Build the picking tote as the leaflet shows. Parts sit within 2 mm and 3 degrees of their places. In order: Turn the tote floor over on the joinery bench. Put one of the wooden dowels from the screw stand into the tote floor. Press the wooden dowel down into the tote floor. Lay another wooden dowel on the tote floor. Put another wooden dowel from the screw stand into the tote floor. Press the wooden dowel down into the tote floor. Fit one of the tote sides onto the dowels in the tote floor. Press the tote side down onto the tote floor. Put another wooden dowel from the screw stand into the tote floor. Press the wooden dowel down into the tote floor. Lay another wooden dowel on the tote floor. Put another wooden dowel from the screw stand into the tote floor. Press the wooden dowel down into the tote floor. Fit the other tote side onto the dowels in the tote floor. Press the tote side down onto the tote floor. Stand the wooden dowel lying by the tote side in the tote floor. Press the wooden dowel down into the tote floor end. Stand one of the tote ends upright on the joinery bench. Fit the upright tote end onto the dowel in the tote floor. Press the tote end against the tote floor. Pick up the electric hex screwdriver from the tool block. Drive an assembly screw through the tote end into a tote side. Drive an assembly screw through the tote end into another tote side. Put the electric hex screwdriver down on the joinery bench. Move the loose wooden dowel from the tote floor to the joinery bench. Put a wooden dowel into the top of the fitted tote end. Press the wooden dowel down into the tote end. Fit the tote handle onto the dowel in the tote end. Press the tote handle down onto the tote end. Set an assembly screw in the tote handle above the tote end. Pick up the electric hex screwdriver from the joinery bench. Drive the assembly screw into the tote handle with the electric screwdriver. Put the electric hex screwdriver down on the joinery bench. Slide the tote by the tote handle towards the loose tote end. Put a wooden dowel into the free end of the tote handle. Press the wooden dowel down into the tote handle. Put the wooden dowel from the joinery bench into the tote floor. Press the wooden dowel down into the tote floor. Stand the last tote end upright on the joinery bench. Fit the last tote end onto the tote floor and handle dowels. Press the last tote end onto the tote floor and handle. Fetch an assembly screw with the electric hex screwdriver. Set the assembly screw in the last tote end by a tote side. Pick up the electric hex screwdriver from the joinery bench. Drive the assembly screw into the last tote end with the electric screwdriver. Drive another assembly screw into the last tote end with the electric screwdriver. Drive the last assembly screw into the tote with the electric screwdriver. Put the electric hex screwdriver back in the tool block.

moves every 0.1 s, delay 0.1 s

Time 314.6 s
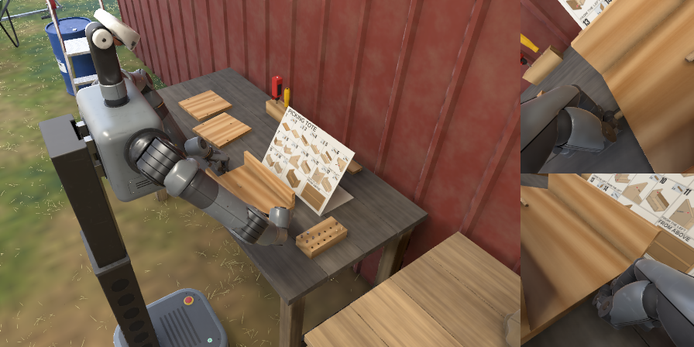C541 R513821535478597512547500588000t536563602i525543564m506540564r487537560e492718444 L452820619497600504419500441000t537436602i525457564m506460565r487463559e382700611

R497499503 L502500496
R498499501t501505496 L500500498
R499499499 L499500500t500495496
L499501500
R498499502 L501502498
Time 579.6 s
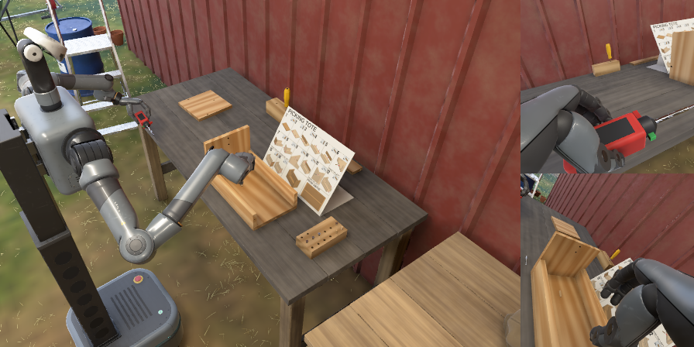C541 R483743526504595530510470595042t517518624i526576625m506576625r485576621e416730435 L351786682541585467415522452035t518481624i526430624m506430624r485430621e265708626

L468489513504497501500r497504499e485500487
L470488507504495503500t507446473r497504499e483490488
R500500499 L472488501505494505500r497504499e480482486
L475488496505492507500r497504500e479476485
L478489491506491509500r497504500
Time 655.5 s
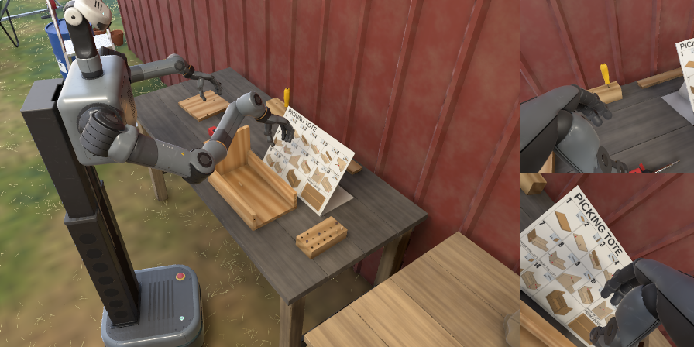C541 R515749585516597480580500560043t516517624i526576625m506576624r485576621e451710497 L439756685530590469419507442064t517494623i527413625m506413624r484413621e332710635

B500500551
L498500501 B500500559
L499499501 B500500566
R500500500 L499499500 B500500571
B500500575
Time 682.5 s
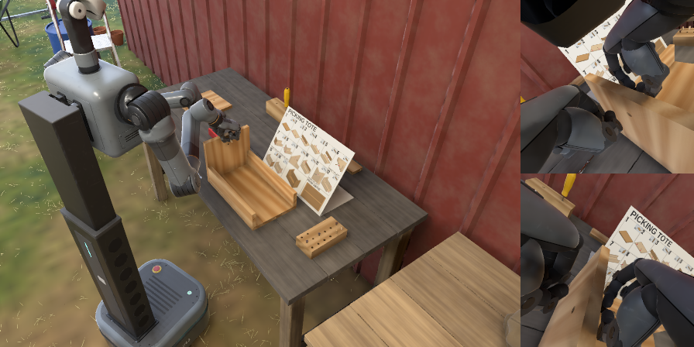C541 R466769610501600500593499538000t518536608i525554609m506544566r487542558e435740512 L451772627505597476401501483000t537437603i525457565m506460565r487463560e338730618

R498499500499500500500
hold
hold
hold
R500499500
R499499501
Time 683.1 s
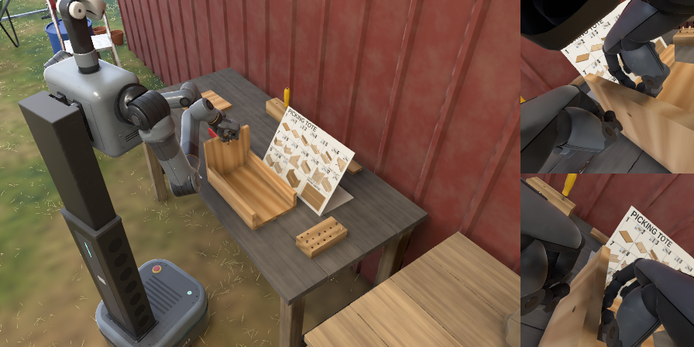C541 R466769610501600499593500538000t518536608i525554609m506544566r487542558e435740512 L451772628505597476401501483000t537437603i525457565m506460565r487463560e338730618

hold
R499500501
R499500501
R499500501
hold
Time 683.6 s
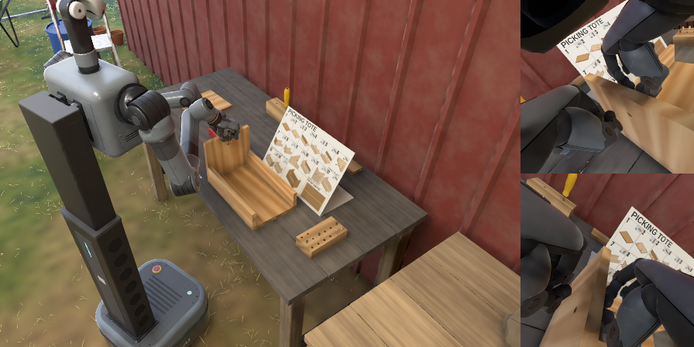C541 R465769610501600499593500538000t517536608i525554609m506544566r487542558e435740513 L451772628505597476401501483000t537437603i525457565m506460565r487463560e338730618

Rt500504498i500498500
Rm500501499
Ri500498500
hold
Rt501503499
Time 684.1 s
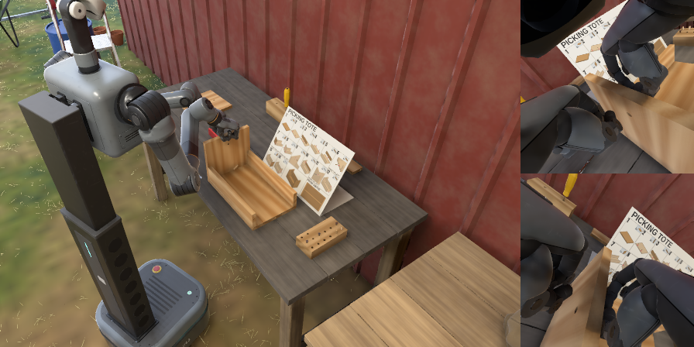C541 R465769610501600499593500538000t517539607i524550608m506545565r487542558e435740513 L451772628505597476401501483000t537437603i525457565m506460565r487463560e338730618

Ri500498499
Rt501502499i500499500
Rm500499502r500499501
Rt500502499r500499502
R503499495m500499503r500499502
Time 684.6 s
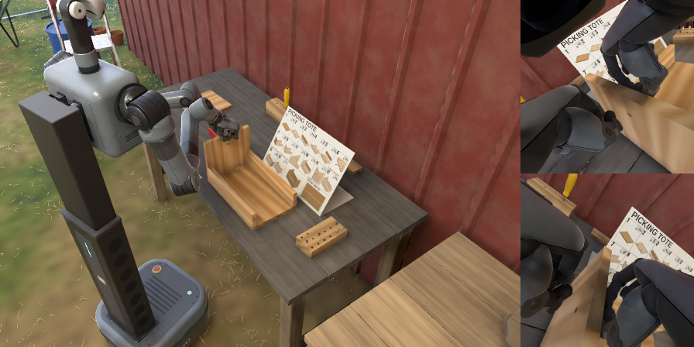C541 R465769610501600499593500538000t517539607i524550608m506544566r487542558e435740513 L451772628505597476401501483000t537437603i525457565m506460565r487463560e338730618

R506498491r500500502
R505499494
hold
R500500500
hold
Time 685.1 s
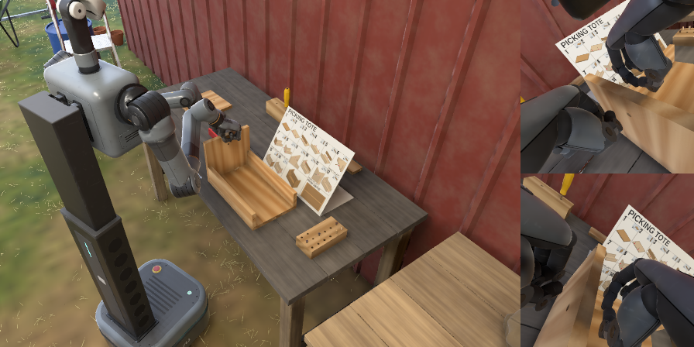C541 R467769608501600499593500538000t517539607i524550608m506544568r487541561e435740511 L452772627505597476401501483000t537437603i525457565m506460565r487463560e338730618

Rt500501501i500501502
R500500500t500493508i501512512m500500502
Rt498476516i503533518m500500504r500499502
Rt500456514i504547513m500500505r500499504
Rt501460506i504540502m500500505r500499505
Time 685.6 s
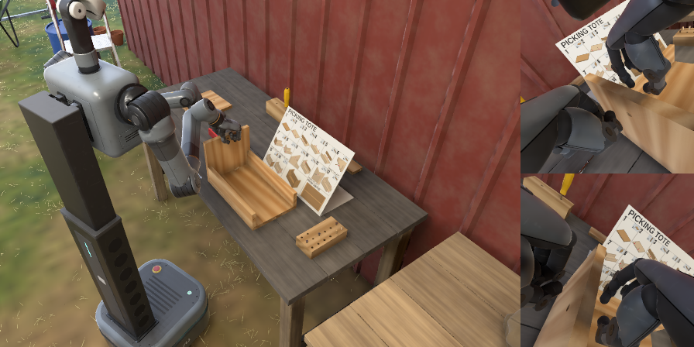C541 R467769608501600499593500538019t516524620i526574625m506544571r487541562e435740511 L451772627505597476401501483000t537437603i525457565m506460565r487463560e338730618

Rt502475499
Rt501488498r500500502
hold
Rt500497499
hold
R501508500503499502500t500504502i500497500
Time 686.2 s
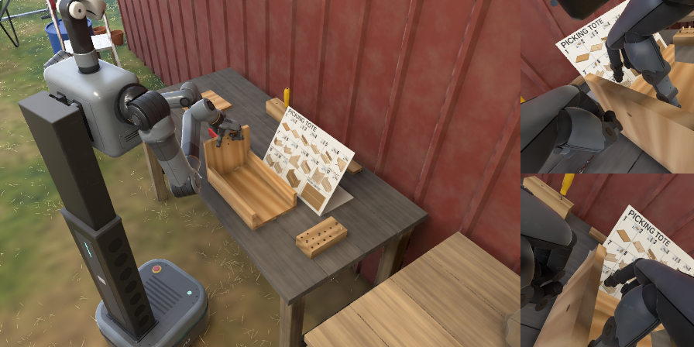C541 R467769608501600499593500538067t517488622i528600625m506544575r487540566e435740511 L451772627505597476401501483000t537437603i525457565m506460565r487463560e338730618

R504521501508497506500t500510502i499491500
R507530500512496508500t500515501i499491499
R508533500514496509500t500511500
R507534500514496509500i500494499
R507534501513495509500t499506499i499490500
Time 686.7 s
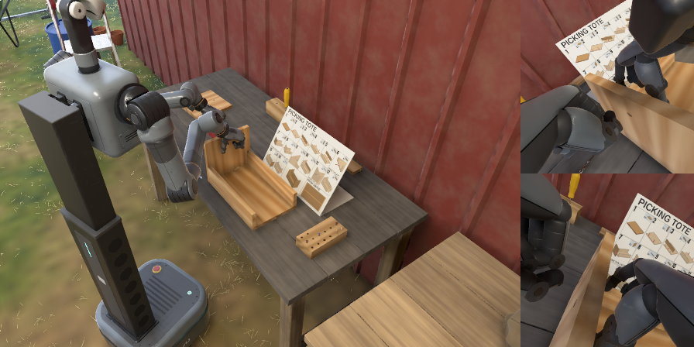C541 R469780609489598514590504543048t517502625i527590625m506544575r487540566e434740503 L451772627505597476401501483000t537437603i525457565m506460565r487463560e338730618

R507535502513495509500t500511500i499488500
R507534502514495509500t500512500i499490500
R507534501514496509500t500510500i500495500
R507534501514496510500t499500500i500497500m500500499
R506526500511497507500t500503500i499493499m500500497r500500497
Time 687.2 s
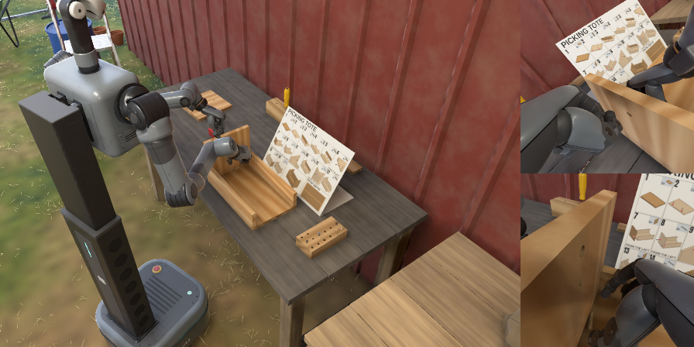C541 R472798611471589535585508552029t517515624i526576625m506544575r487540566e435738498 L451772628505597476401501483000t537437603i525457565m506460565r487463560e338730618

R504512499505499503500t500501500i500499500m500501500r500500501
Rt500501500i500499500m500500501r500500501
Rt500502500i500503500
Ri500502500
R499503503
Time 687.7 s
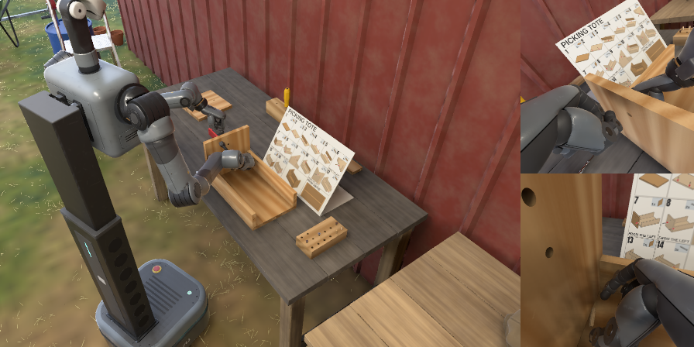C541 R473805611464583542583508555026t517516624i526573625m506544575r487540567e438738497 L451772628505597476401501483000t537437603i525457565m506460565r487463560e338730618

R498507507500501500500
R497509508
R497509506500501500500
R498509503
R499508501
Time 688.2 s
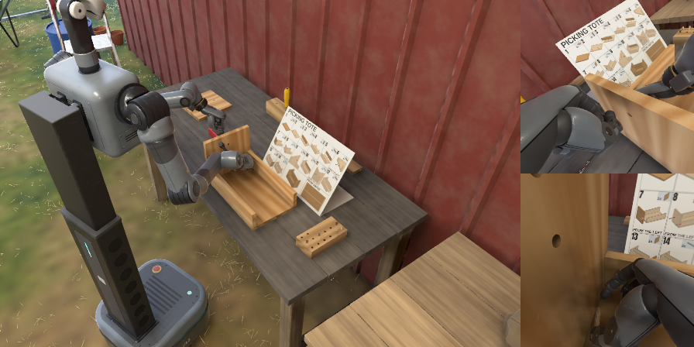C541 R472809614464583543584508554025t517518624i526575625m506544575r487540567e436739502 L451772628505597476401501483000t537437603i525457565m506460565r487463560e338730618

R499506501
hold
Ri500501500
Rt500503500i500498500
Rt500505500i500496500
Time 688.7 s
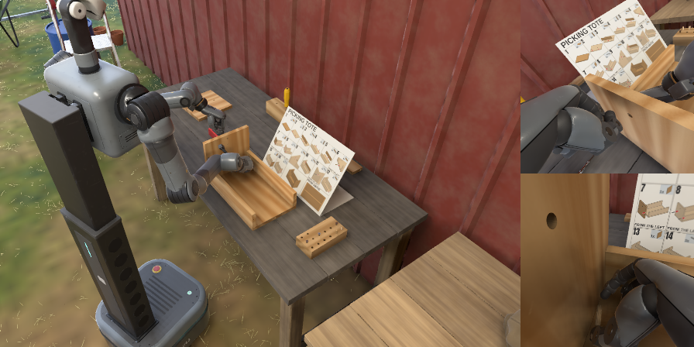C541 R472811614464583543584508554025t517518624i526574625m506544575r487540567e435739503 L452772627505597476401501483000t537437603i525457565m506460565r487463560e338730618

R500500500t500505500
Rt500505500i500496500
Rt500504500i500496500
Rt500504500i500496500
Rt500505500i500496500
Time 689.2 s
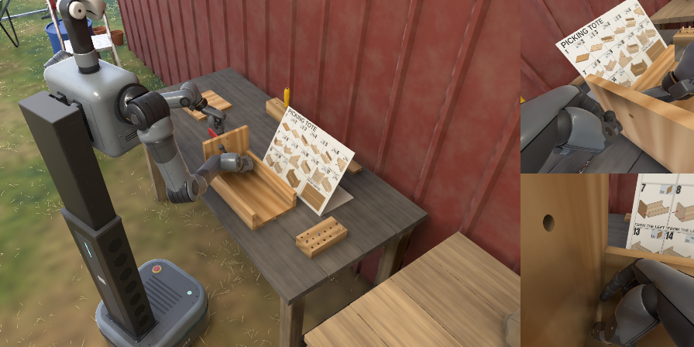C541 R472811614464583543584508554016t517524624i526569625m506544575r487540567e435739503 L451772627505597476401501483000t537437603i525457565m506460565r487463560e338730618

Rt500505500i500496500
Rt500505500i500496500
Rt500505500i500495500
Rt499501500i499495500
Ri499495500
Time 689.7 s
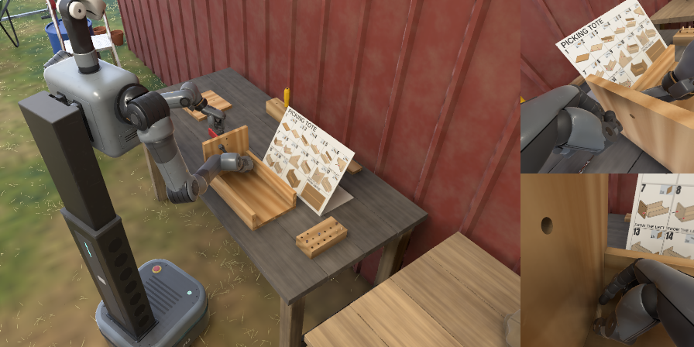C541 R472811614464583543584508554008t517529624i525564625m506544575r487540567e435739503 L451772627505597476401501483000t537437603i525457565m506460565r487463560e338730618

Ri500494500
Ri499493499
R499501500t501506498i500496498
Rt501511498i500493497m500500497r500500497
hold
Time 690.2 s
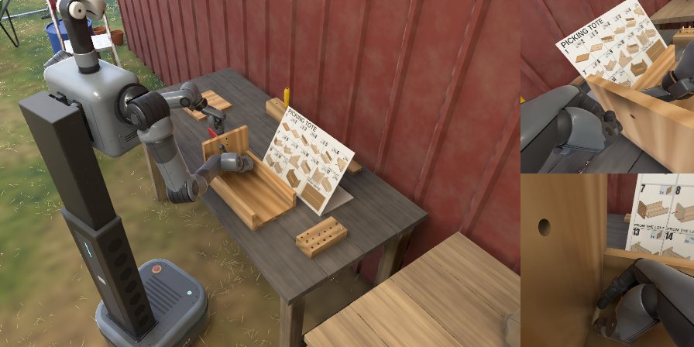C541 R472811614464583543584508554004t517530624i524556625m506544575r487540567e435739503 L451772627505597476401501483000t537437603i525457565m506460565r487463560e338730618

Rm500500497r500500497
Rm500500497r500500497
Rm500500497r500500497
Rm500500497r500500497
hold
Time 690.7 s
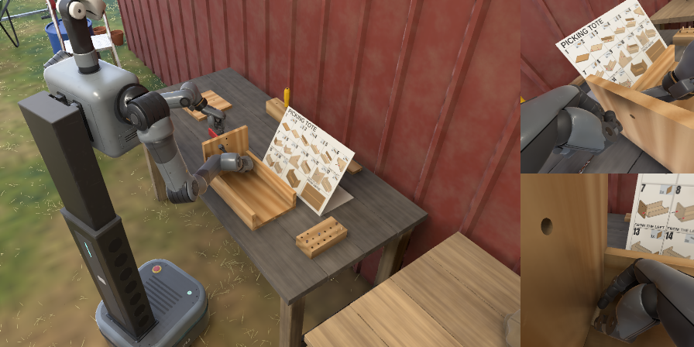C541 R472811614464583543584508554002t517532624i524557624m506544569r487540561e435739503 L451772627505597476401501483000t537437603i525457565m506460565r487463560e338730618

Rm500500497r500501498
hold
hold
Rm500501499r500501499
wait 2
R501497499t501506498i500496499
R502494498t500497499i500505500m500499504r500499503e504498494
R503493497t500487500i501515501m500499508r500499505e505498493
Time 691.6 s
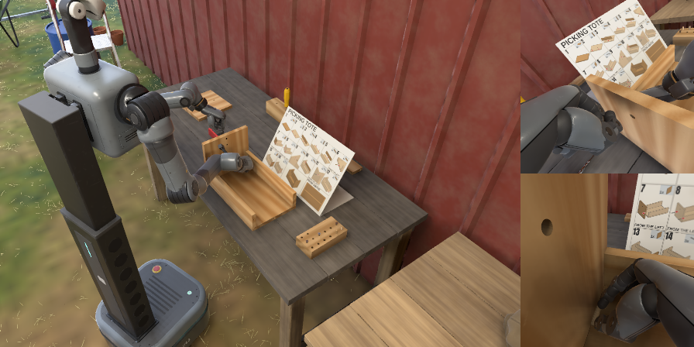C541 R472810614464583543584508554003t517532624i524558625m506545565r487542558e435739502 L451772627505597476401501483000t537437603i525457565m506460565r487463560e338730618

R503492496t500484500i502518500m500499508r500499506e503498494
Ri501513500r500499505e501499496
Rm500500502r500499504
hold
hold
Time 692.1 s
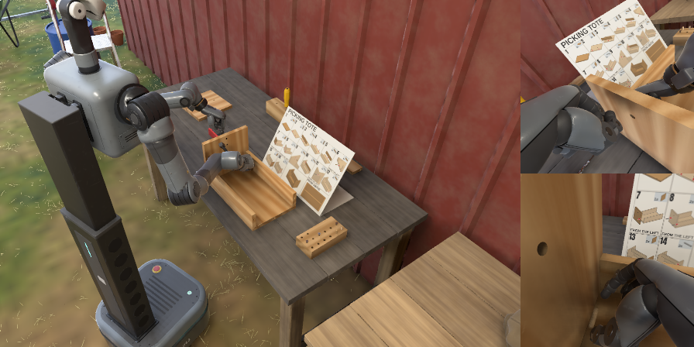C541 R473808613464583543584508554026t517517623i526576625m506543574r487540566e437739500 L451772627505597476401501483000t537437603i525457565m506460565r487463560e338730618

hold
hold
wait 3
R499502501501503501500
R497503501502505501500
R495504502502505501500
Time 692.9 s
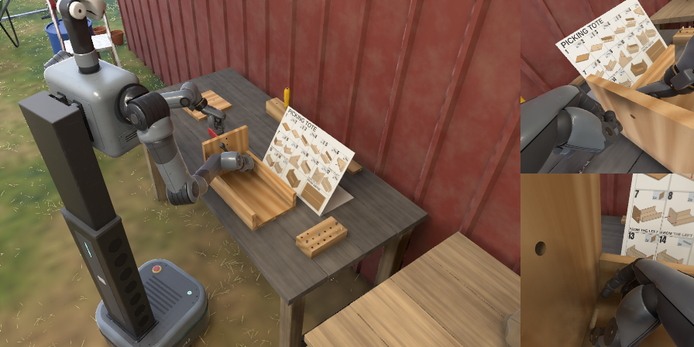C541 R473808613465582545585509551027t517517623i526576625m506543574r487540567e436739500 L452772627505597476401501483000t537437603i525457565m506460565r487463560e338730618

R495504502502505502500
R497505501502504502500
R498505501
R499505502
R499504501
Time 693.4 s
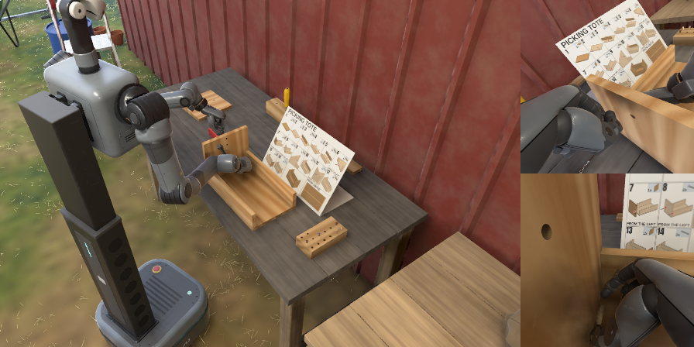C541 R471811614466580549588509546027t516517623i526576625m506543574r487540567e429741503 L451772627505597476401501483000t537437603i525457565m506460565r487463560e338730618

R499502501
R499501501500501500500
Rt501503500i500498500
Rt501506500i500495500
hold
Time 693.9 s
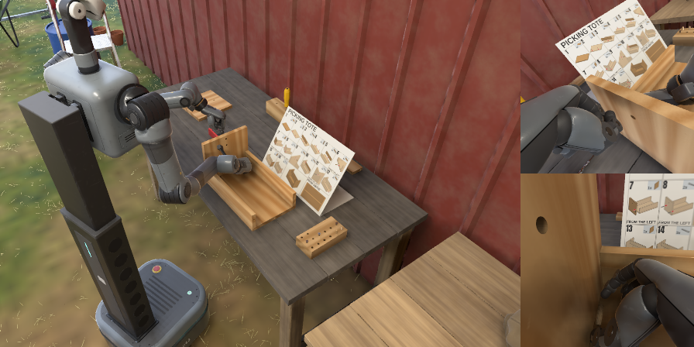C541 R471811614466580549588509546027t516516623i526575625m506543574r487540567e428741504 L451772627505597476401501483000t537437603i525457565m506460565r487463560e338730618

Ri500495500
Rt501500500i500495500
Ri500496500
Ri500495500
Ri500495500
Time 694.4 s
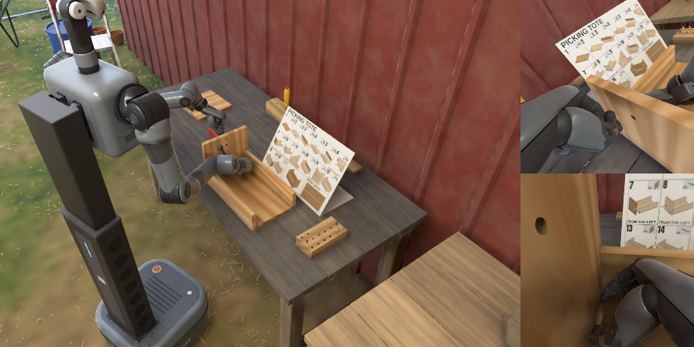C541 R471811614466580549588509546022t516517624i525567625m506543574r487540567e429741504 L451772627505597476401501483000t537437603i525457565m506460565r487463560e338730618

Ri500495500
Ri500495500
Ri500495500
Ri500495500
Ri500495500
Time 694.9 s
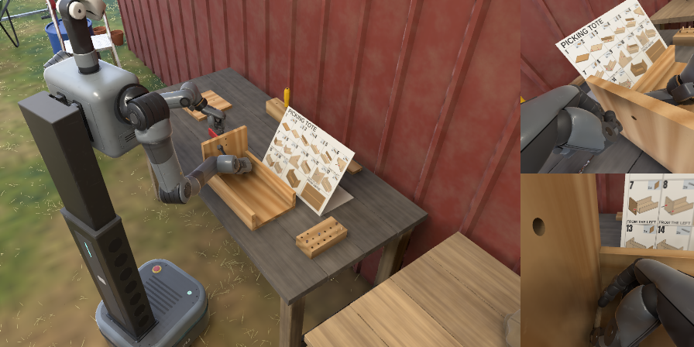C541 R471811614466580549588509546019t516516624i525560625m506543574r487540567e429741504 L451772627505597476401501483000t537437603i525457565m506460565r487463560e338730618

Ri499494500
Ri499494500
Rt500504500i499494500
Rt501508499i500495497m500500499r500500499
Rt501510499i500496497m500500497r500500497
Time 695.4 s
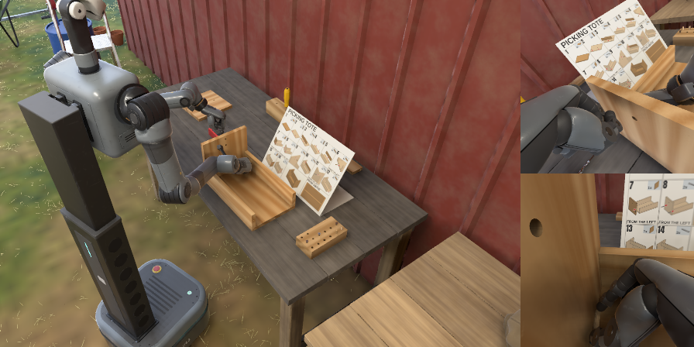C541 R471811614466580549589509546017t516515624i524553626m506543574r487540567e428741504 L451772627505597476401501483000t537437603i525457565m506460565r487463560e338730618

Rt501511499i500495498
Rm500500497r500500497
Rm500500497r500500497
Rm500500497r500500497
Rm500500497
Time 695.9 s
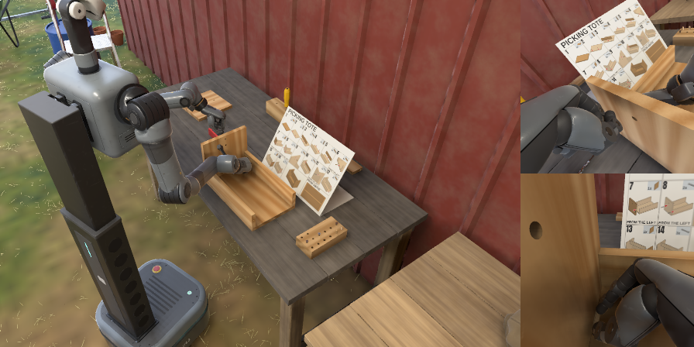C541 R471811614466580550589509546006t517524623i524549624m506544570r487540562e428741504 L451772627505597476401501483000t537437603i525457565m506460565r487463560e338730618

Rr500501498
hold
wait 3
R501498499t501504499i500497498m500501499r500501499
R501495498i500496498
R502493498i500497499
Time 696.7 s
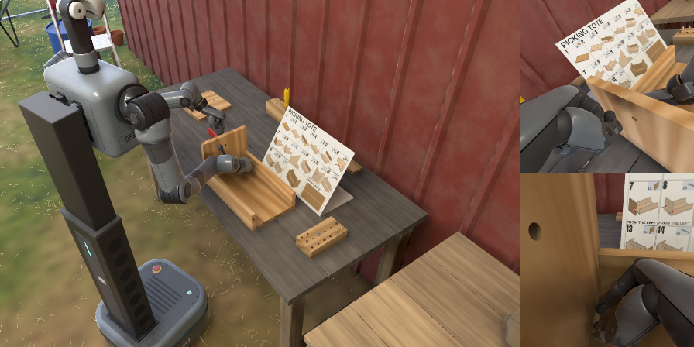C541 R471811614466580550589509546006t517524623i524549624m506544567r487541560e429741503 L451772627505597476401501483000t537437603i525457565m506460565r487463560e338730618

R502493497t500504500i500504500m500500499
R502492498t499501501i501511502m500499508r500498508
R502492498t499503501i501510502
Rt500504501m500500507
Rt500505501
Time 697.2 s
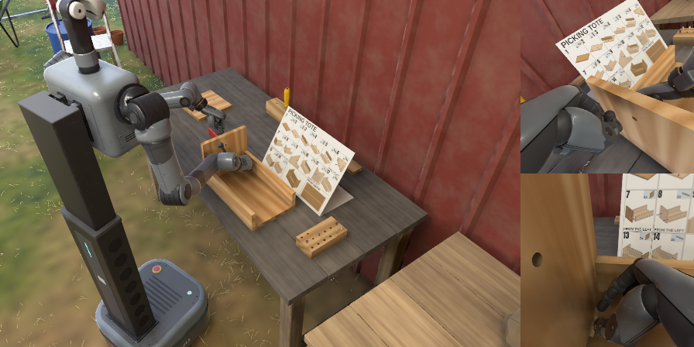C541 R472807613466580550589509545004t517529623i524555624m506543573r487540565e429740501 L451772627505597476401501483000t537437603i525457565m506460565r487463560e338730618

Rt500505500
Rt500504499i500496499m500500499r500500499
Rt500502500i500500501m500500501r500501500
Rt500503499i500498499m500500499r500500499
Rt501506498i500495498m500500497r500500497
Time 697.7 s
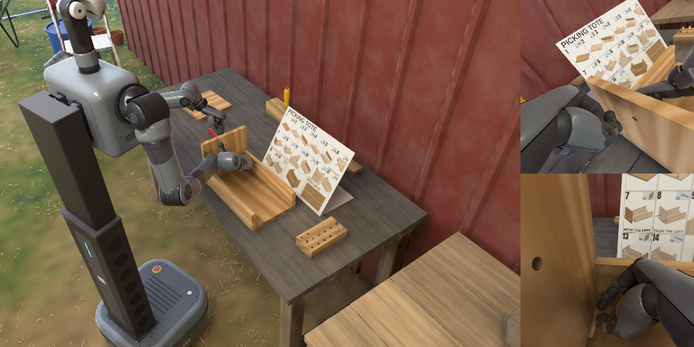C541 R472807613466580550589509545000t517536623i524555625m506544575r487540566e429740501 L451772628505597476401501483000t537437603i525457565m506460565r487463560e338730618

Rt500500501i500501500m500500501r500500501
Rm500500501r500500501
R499500500t500493501i501508501m500500502r500500502
R497500498500499500500t500489500i501512501
R494501497500498500500t500488499i501512500
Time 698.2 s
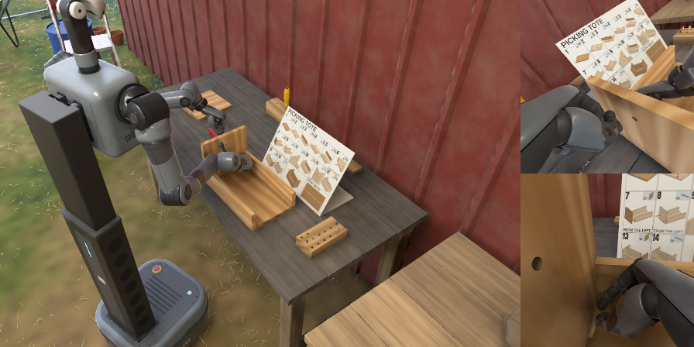C541 R472807613466580550589509545000t517536624i524557625m506544575r487540566e429740501 L451772627505597476401501483000t537437603i525457565m506460565r487463560e338730618

R493501496500497500500t500491500
R493501496
R493501496499498499500
R492501497499497499500
R493501497500497500500
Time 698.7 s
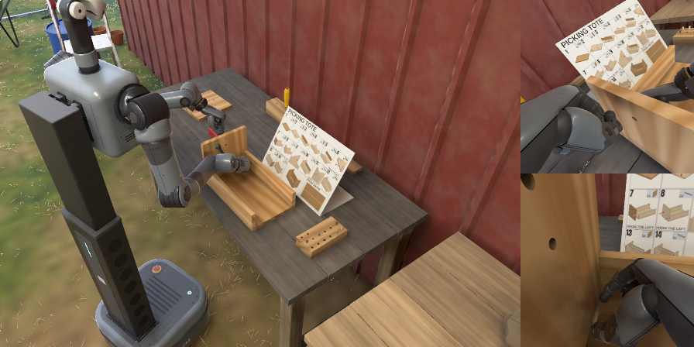C541 R468807611465580548587509549016t517523624i525569625m506544575r487540567e429740498 L452772627505597476401501483000t537437603i525457565m506460565r487463560e338730618

R493501497500498500500
R493501496500498500500
R493501497500497500500
hold
hold
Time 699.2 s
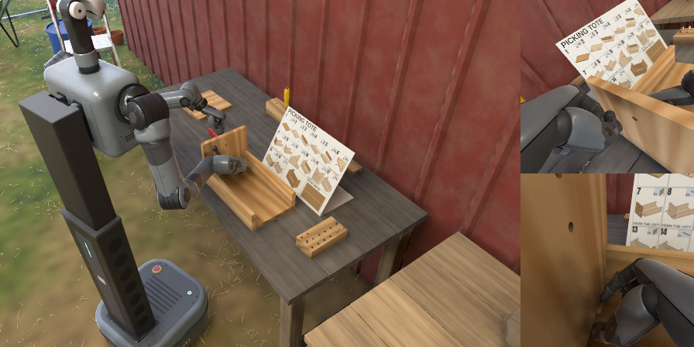C541 R464808609463581546584509553017t517523624i525569625m506544575r487540567e429739495 L451772627505597476401501483000t537437603i525457565m506460565r487463560e338730618

R500500500
hold
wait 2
R500501500
R500503500
R500503500
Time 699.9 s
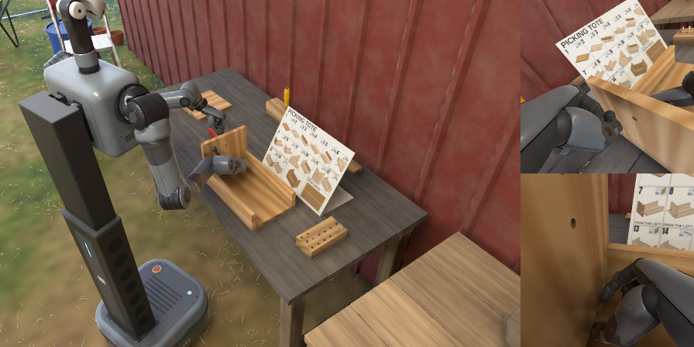C541 R464808609462581546584509554017t517523624i525569625m506544575r487540567e430739495 L451772627505597476401501483000t537437603i525457565m506460565r487463560e338730618

R500503500
R500503501
R500503501
hold
hold
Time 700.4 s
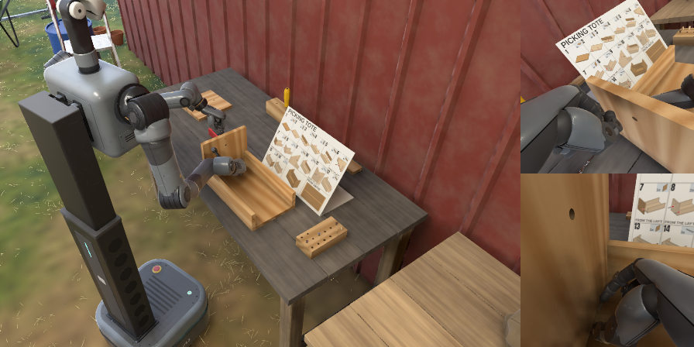C541 R464810609462581546584509554017t517523624i525569625m506544575r487540567e429739496 L451772627505597476401501483000t537437603i525457565m506460565r487463560e338730618

hold
hold
R499501500
R498502500
hold
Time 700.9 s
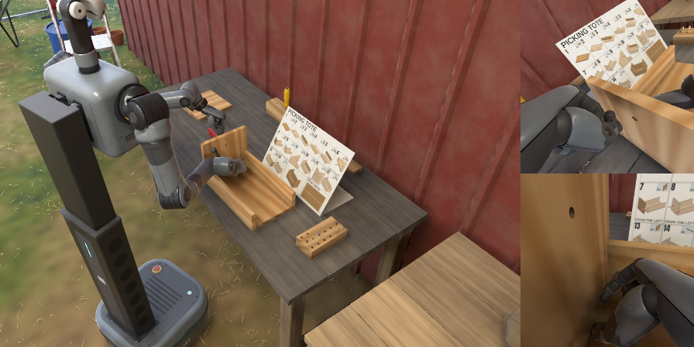C541 R464810609463581546584509554017t517523624i525568624m506544575r487540567e429739496 L451772627505597476401501483000t537437603i525457565m506460565r487463560e338730618

Ri500501501
hold
hold
hold
Ri500502500
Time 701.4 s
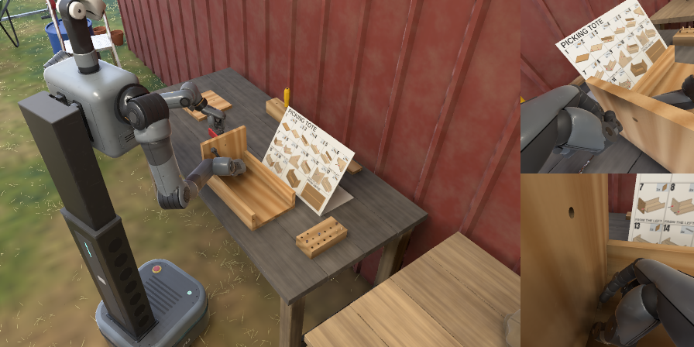C541 R464810609463581546584508553016t517523624i525568625m506544575r487540567e429740496 L451772627505597476401501483000t537437603i525457565m506460565r487463560e338730618

hold
R502501497
R507501491
R511498485
R512493482i500499500
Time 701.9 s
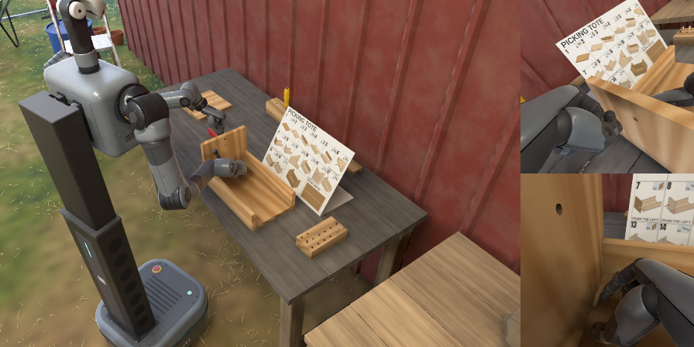C541 R465810607462581545584509554017t517523624i526570625m506544575r487540567e430739495 L451772628505597476401501483000t537437603i525457565m506460565r487463560e338730618

R509487483
R504482485
R501483490
hold
hold
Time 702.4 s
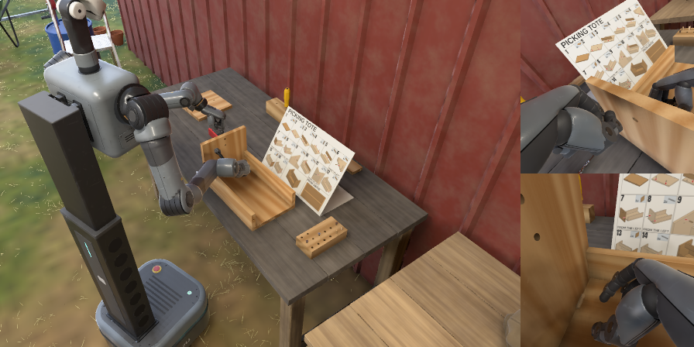C541 R469803599463581546584509554017t517523624i526569625m506544575r487540567e433735485 L451772627505597476401501483000t537437603i525457565m506460565r487463560e338730618

R500500500
hold
hold
R495504510
R490508520
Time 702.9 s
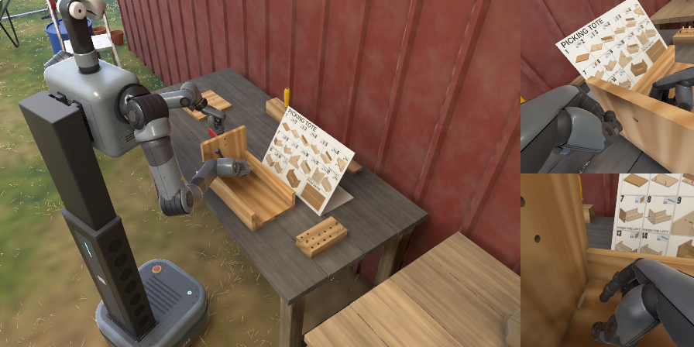C541 R469803599463581546584509553017t517523624i526569625m506544575r487540567e433735485 L451772627505597476401501483000t537437603i525457565m506460565r487463560e338730618

R489509523
R491508520
R494507514
R496507507
R498506502
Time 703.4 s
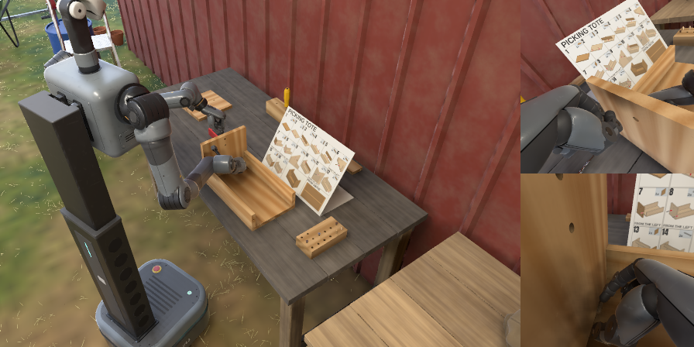C541 R464808609462581545584509554017t517523624i526569625m506544575r487540567e430739495 L451772628505597476401501483000t537437603i525457565m506460565r487463560e338730618

R499505501
R499505501
R499505501i500501500
hold
hold
